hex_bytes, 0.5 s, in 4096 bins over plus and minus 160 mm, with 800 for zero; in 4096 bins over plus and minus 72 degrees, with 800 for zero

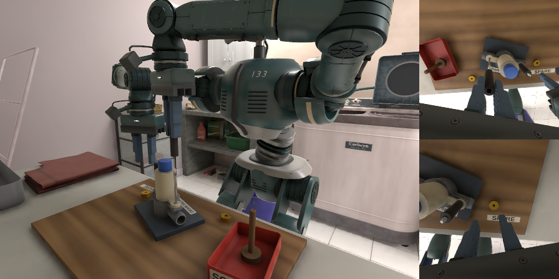R -177 192 598, 0 100 -1, -93 1 36, 32. L -75 90 464, 0 100 1, -55 0 84, 15. Base. Camera 1125, 0 23 97, 100 0 0

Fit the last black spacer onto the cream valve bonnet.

7BE881A557F48045EDB5280B80D7F8800800800FFF800800800
